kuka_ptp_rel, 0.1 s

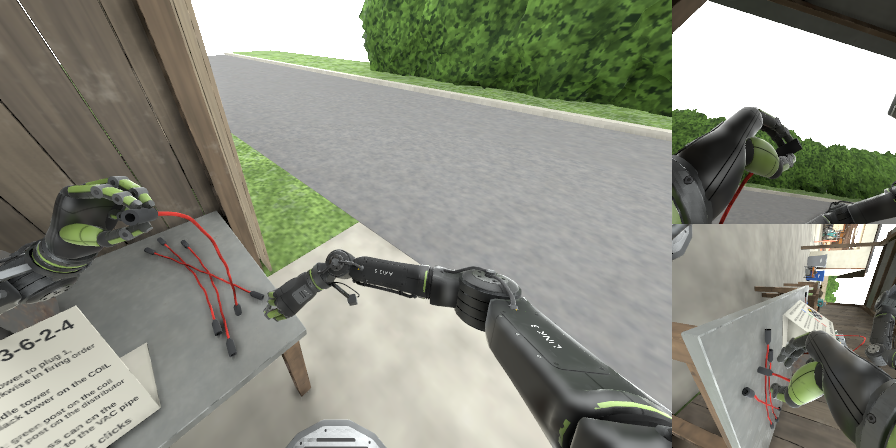R joints 62 13 -89 77 -61 40 48, 428 161 106, 38 66 -65, -86 51 1, 34, tips 15 23 124, 24 71 125, 6 71 125, -10 40 66, -21 39 60. L joints 57 94 -73 113 40 70 92, 338 266 487, -8 -100 2, -51 2 -86, 14, tips 15 -32 124, 24 -61 125, 7 -61 125, -10 -43 56, -22 -42 51. Torso joints 399. Base. Head 0 41. Camera 106 3 676, 75 0 -66, 0 -100 0

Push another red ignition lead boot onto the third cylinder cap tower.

R: GRIP(33.8)
L: GRIP(0.0)
